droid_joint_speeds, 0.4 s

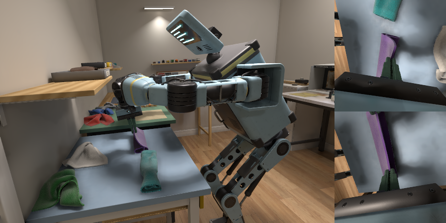R joints 118 23 -79 78 -83 91 -33, 571 -78 858, -13 22 -97, 99 0 -14, 3. L joints 123 20 -87 76 100 -92 -33, 570 75 857, -14 -11 -98, 99 0 -14, 2. Torso joints 311. Base. Camera 566 949 1162, -17 -95 -25, -98 19 -5

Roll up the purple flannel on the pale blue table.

[-0.08, -0.15, -0.04, -0.37, 0.00, 0.01, -0.23, 0.96, -0.11, -0.16, -0.03, -0.39, -0.02, -0.03, -0.23, 1.00, 0.000, 0.000, 0.000, 0.000]
